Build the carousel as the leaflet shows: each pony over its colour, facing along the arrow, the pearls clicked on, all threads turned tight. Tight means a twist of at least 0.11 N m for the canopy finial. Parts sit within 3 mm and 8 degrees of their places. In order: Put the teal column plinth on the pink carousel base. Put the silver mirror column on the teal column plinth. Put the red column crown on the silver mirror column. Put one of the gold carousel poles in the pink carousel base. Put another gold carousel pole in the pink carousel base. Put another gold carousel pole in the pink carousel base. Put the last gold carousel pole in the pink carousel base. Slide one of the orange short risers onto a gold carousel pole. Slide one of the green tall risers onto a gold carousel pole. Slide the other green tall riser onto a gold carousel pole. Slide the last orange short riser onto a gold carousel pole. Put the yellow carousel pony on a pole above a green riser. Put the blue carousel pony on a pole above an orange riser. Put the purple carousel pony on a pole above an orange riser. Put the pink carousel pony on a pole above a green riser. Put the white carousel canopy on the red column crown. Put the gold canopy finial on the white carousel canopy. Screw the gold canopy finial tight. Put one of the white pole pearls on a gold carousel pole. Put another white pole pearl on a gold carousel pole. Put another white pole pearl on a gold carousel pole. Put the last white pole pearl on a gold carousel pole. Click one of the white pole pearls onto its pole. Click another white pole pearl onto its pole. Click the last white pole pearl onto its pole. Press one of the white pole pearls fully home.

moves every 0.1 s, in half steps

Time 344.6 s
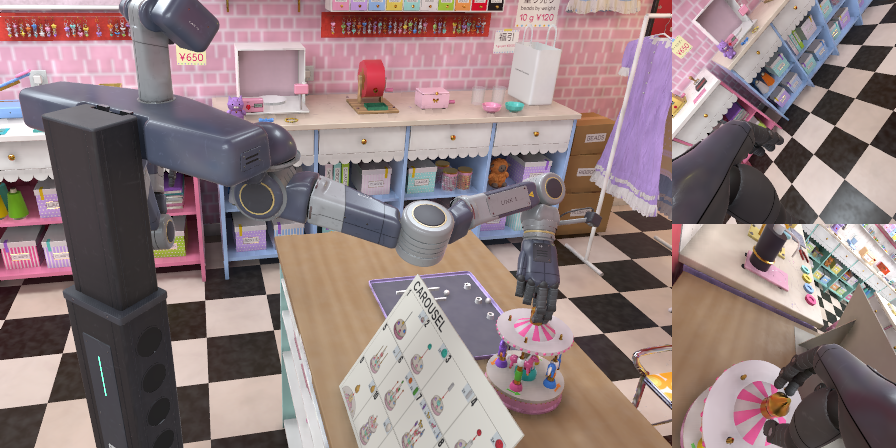C526 R603663490500600500489500401035t516522625i524572626m506572625r490542564l478540558e540616479 L389658645500600500484500401096t515512623i521394624m504394625r487393622l472396602e386673582

R498498498500416498500r500499501l501500501e470506417
R496498499500400500500r500499501
R496496499500396500500r500499502
R496498501502394500500l500499501e443504411
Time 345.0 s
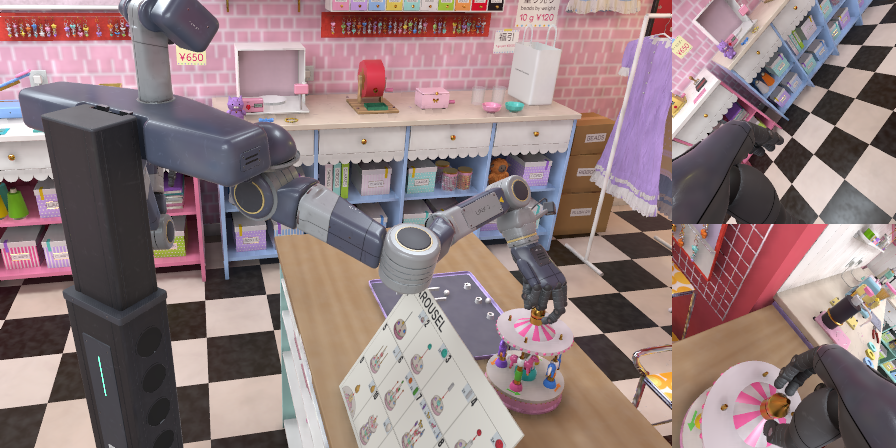C526 R603663490500600500561500421035t516521625i524572626m506572625r490540565l479540559e531618460 L389658645500600500484500401096t515512623i521394624m504394625r487393622l472396602e386673583

R496498501502402500500
R496496501500440500500
R498498500500480498500
hold
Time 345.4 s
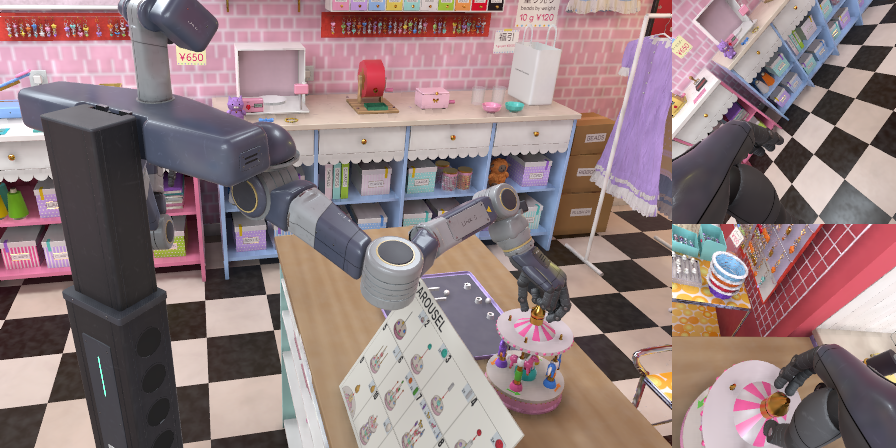C526 R603663490500600500586500449035t516521625i524572626m506572625r490540566l478539560e523619449 L389658645500600500484500401096t515512623i521394624m504394625r487393622l472396602e386673582

hold
Rt499505500i500494500m500496500
Rt499506500m500495500
Rt500506500i500493500m500495500
